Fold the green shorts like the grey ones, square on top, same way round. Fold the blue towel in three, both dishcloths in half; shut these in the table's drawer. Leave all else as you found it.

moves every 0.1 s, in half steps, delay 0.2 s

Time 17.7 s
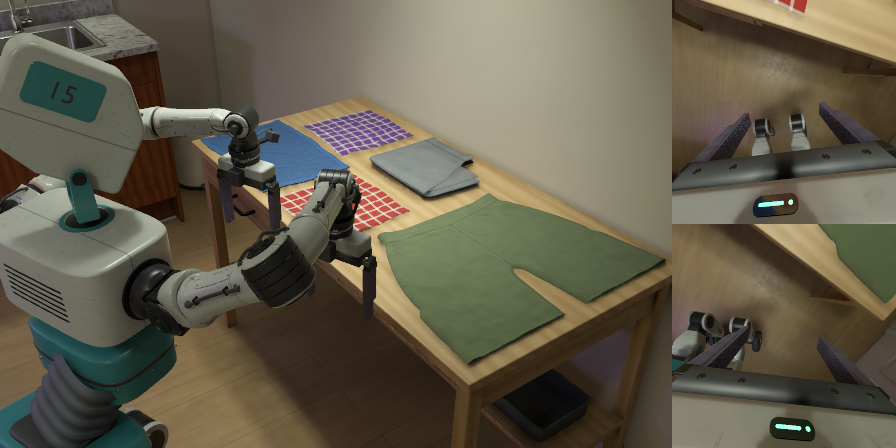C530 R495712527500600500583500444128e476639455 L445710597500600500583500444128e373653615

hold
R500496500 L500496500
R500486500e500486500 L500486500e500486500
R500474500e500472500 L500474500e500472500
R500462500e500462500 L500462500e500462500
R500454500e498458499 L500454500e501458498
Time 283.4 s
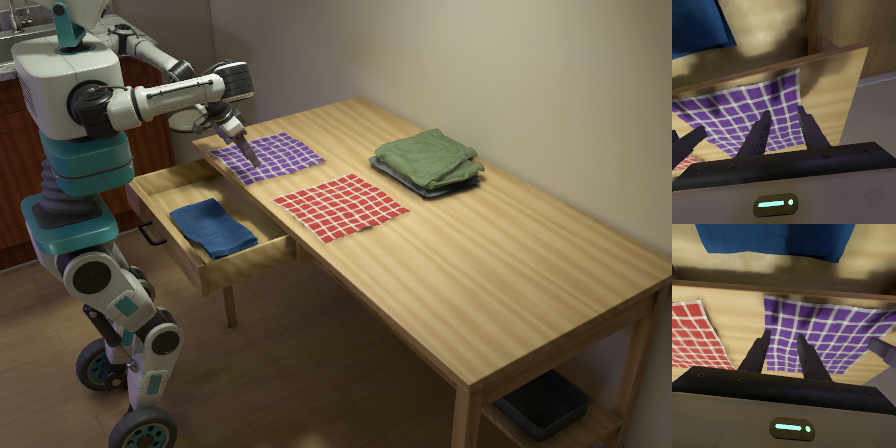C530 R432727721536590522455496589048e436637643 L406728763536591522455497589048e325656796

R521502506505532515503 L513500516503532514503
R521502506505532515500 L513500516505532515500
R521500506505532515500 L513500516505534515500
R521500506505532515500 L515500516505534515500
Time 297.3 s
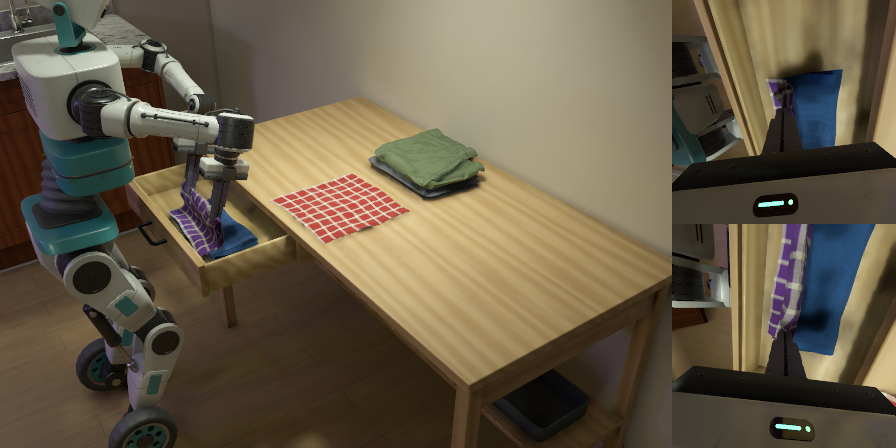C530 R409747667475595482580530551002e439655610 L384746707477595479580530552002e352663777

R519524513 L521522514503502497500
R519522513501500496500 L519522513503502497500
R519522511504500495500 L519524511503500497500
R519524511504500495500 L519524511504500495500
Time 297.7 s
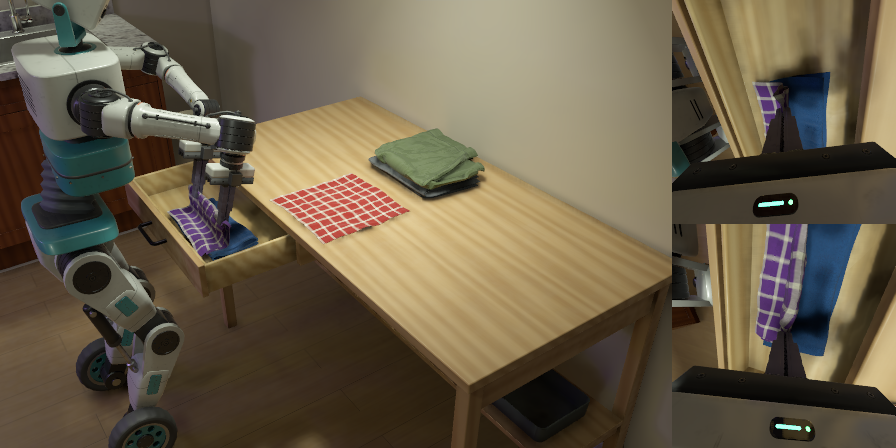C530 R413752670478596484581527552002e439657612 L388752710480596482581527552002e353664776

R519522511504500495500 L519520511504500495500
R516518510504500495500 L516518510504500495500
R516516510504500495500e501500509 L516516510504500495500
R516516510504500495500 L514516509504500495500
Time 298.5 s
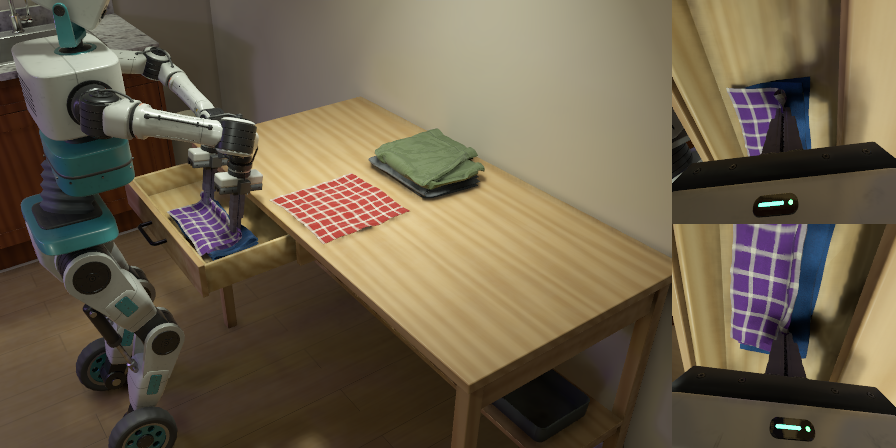C530 R420760675485598489583519553002e438660615 L395760714485598488583519553002e355667773

R509508505 L509508505503500497500
R504502501
L502500501
hold
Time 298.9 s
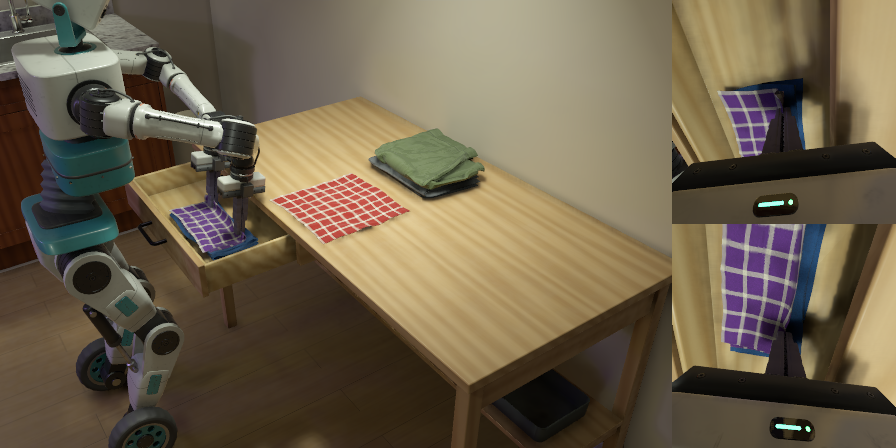C530 R422763676487599491583516553002e438661616 L397763716488599490583516553002e356668772

hold
R501502503503500499500 L500502500501500498500
R501506503503500497510 L502506501501500496510
R504506501501500496507 L503506503501500496507
R506502502501500498513 L505502504501500498513
R507500505501500498500 L507500505503500499500
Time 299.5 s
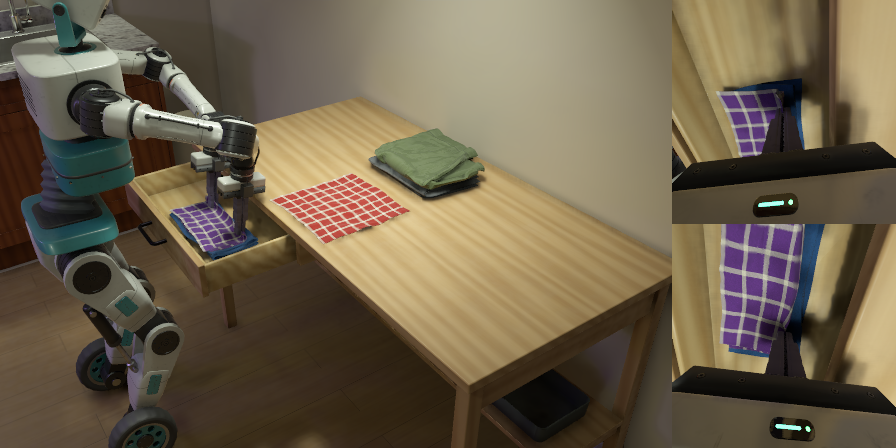C530 R423763677488599492583514554002e438661616 L398763716489599491583514553002e356668772

R505502504 L508500503
R503502503503500497500 L505500504501500496500
R504500501503500497500 L503500503502500494500
R508500503504500495500 L505500504504500495500
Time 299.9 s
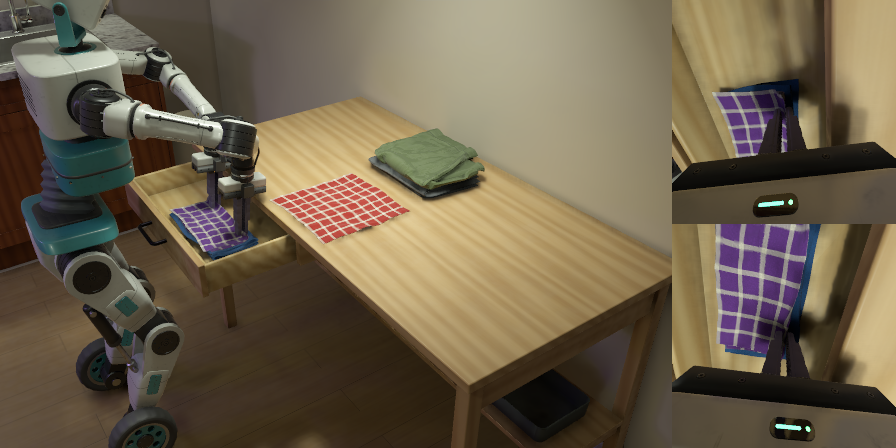C530 R424764677490599493583513554015e438661616 L399764717490599492584513554015e356668771

R512500509505500493500 L509500503504500495500
R512500509505500493500 L511500506505500493500
R512500509503500492500 L511500506505500493500
R514500507503500492500 L510500508505500493500
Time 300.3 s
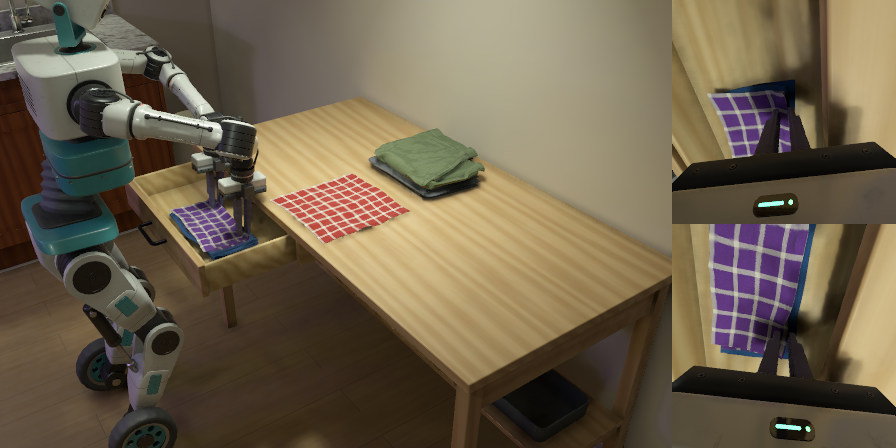C530 R426764678493600496584508554015e438661615 L400764718494600494584508554015e356667771

R512496509504500495500 L509496505502500494500
R509486505503500497500 L505486504501500496500
R503474503503500497500 L504474501501500496500
R502468501 L502470501
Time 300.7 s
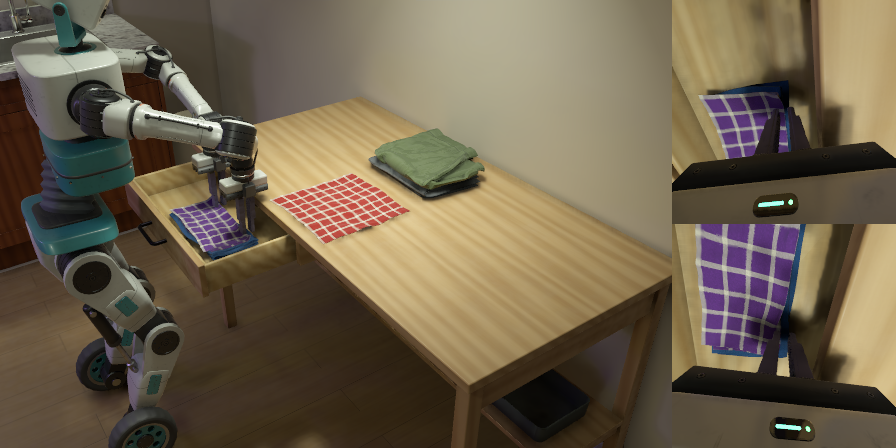C530 R428764680498600499584503554015e438661615 L402763719499600497584502554015e356666772

R501464498501500498500 L500466500503500499500
R497448497501500498500 L498448499503500499500
R493430495501500496500e502458482 L496430499501500496500
R493422495501500496500 L494422498501500496500
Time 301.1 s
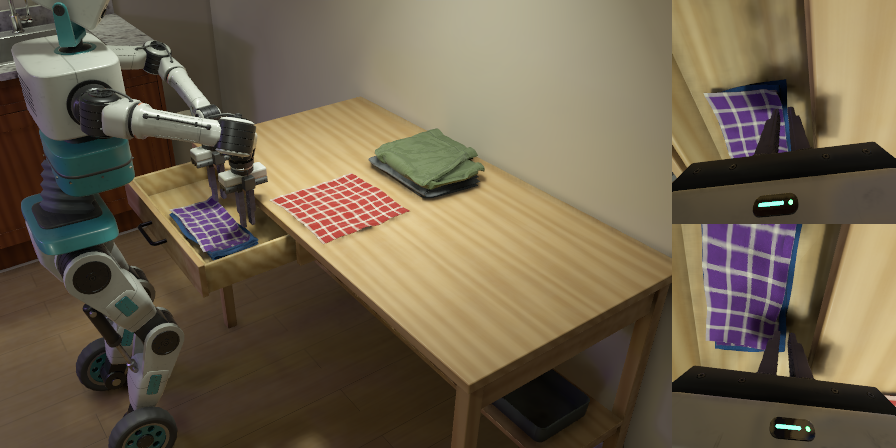C530 R429757680500600500584500554015e438658613 L403757719501600498584500554015e356662773

R491422497501500496500 L493420495503500497500
R491422495501500496500 L495420496503500497500
R491426495501500496500 L495426496
R495454496 L496456499501500498500
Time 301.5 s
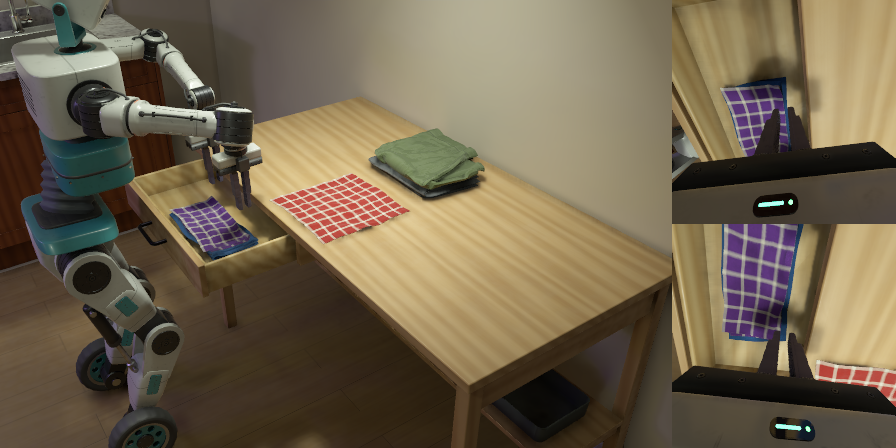C530 R427741680503600502584496554015e439649608 L402741719504600500584497554015e355653776

R498486499 L498486499
hold
hold
R525496507503500503517
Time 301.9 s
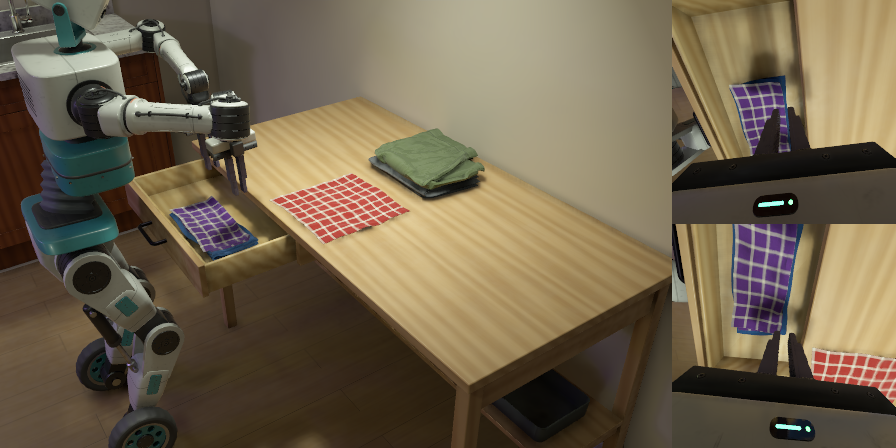C530 R426730679505600503584494554015e438645605 L401730718506600501584494554015e354647778

R553490513505500508534
R563490514505500508500
R560490516506500506540
R560488517506500506540e501494504
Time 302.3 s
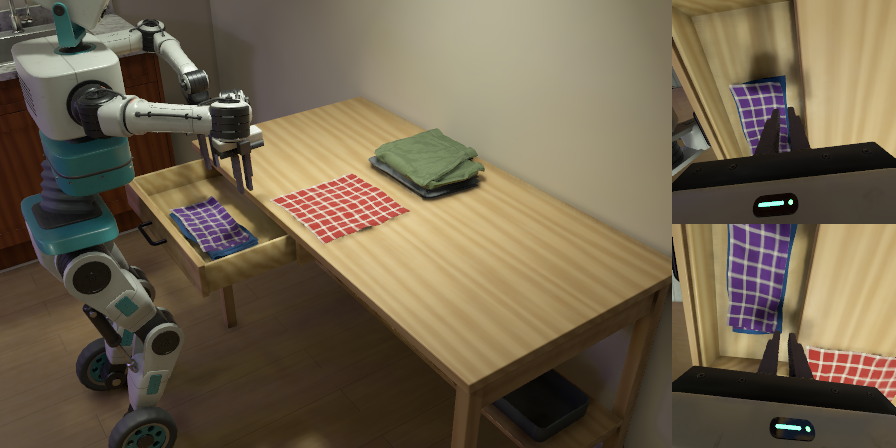C530 R432729680502600505584496554015e438645604 L401730718506600501584494554015e355647778

R562488516506500506540
R562488516506500506500
R560492516506500506516
R562502523508500507500
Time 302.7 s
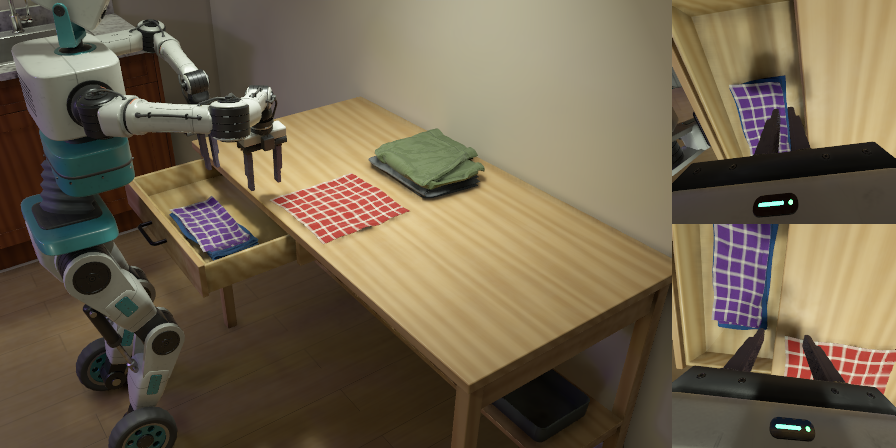C530 R445727684496600509584499554082e438645605 L401731718506600501584495554015e355648778

R566514530509500505515
R567520533508500503500
R566518535508500503515e504516546
R566518535508500503500e503516556 Le504494499
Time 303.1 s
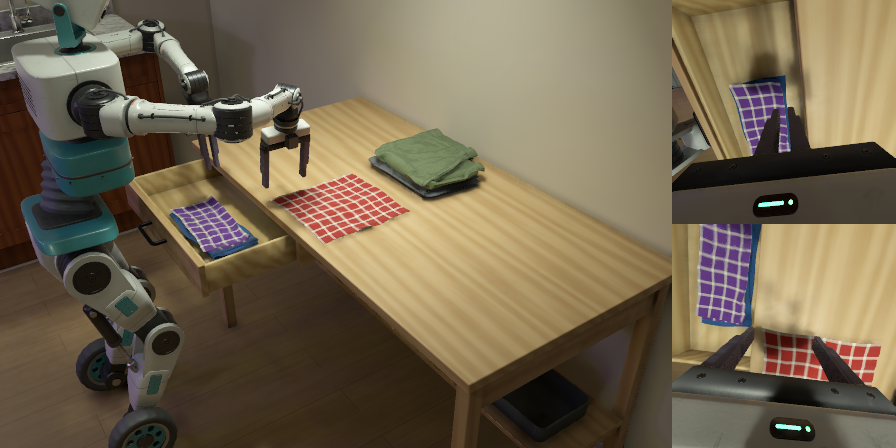C530 R459727689490599514584501554113e439648610 L401731718506600501584494554015e355648778

R565520532508500503500e502520560
R546524521506502502500
R524526509504502501500
R516524504
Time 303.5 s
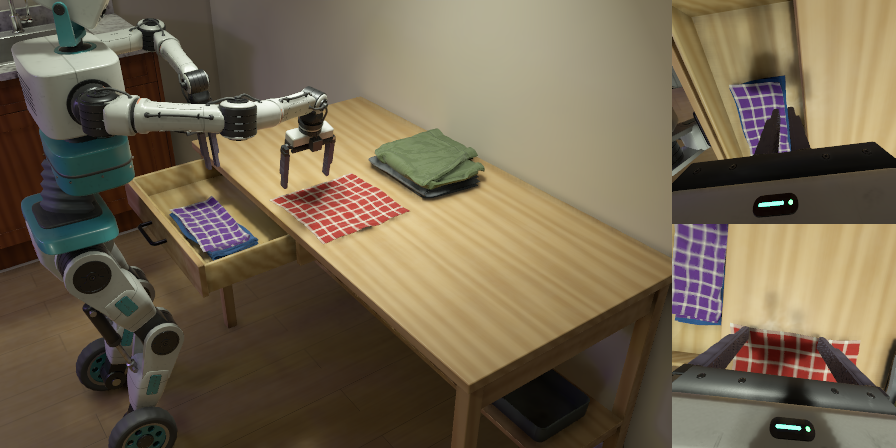C530 R473731696487597519584501555128e440652623 L401730718506600501584494554015e355647777

R514524503503500499500
R509520503
R502514501
R500508500
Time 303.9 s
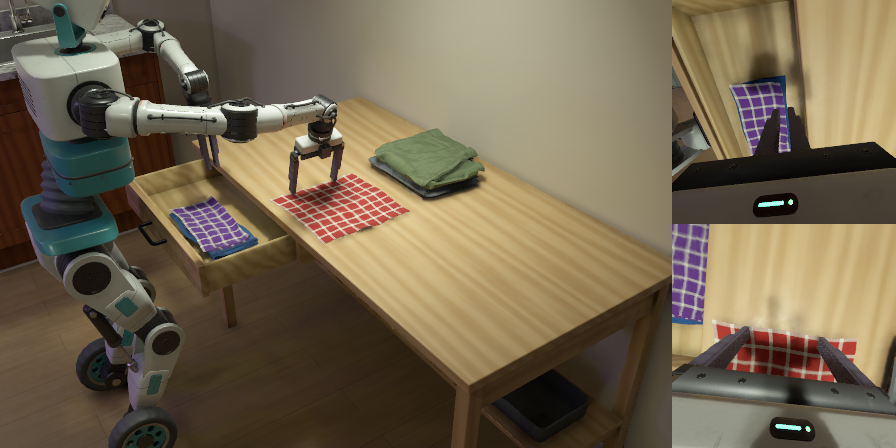C530 R477737698486597522584500554128e439656628 L401731718506600501584494554015e355647778

R500506500
hold
R500504500
hold
